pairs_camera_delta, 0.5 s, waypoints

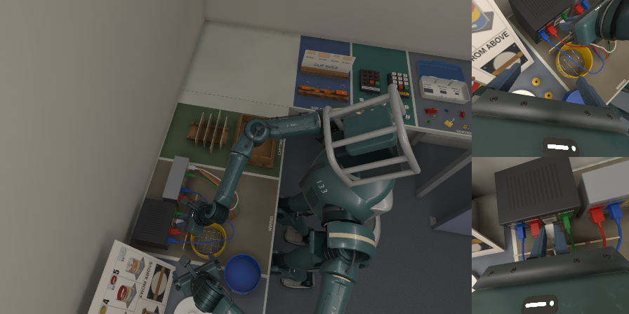R -198 235 1177, -66 27 70, 18 -85 50, 16. L -133 343 1011, -31 -4 95, 88 -38 27, 110. Base. Camera 1221, 4 -50 -87

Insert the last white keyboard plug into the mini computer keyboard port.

R: position x=-3 y=+5 z=+9 grip=-16 | L: position x=+0 y=-1 z=+1 rotation rx=-0.2 ry=+0.2 rz=+0.4 | base forward=+0 left=+0 turn_left=+0.0
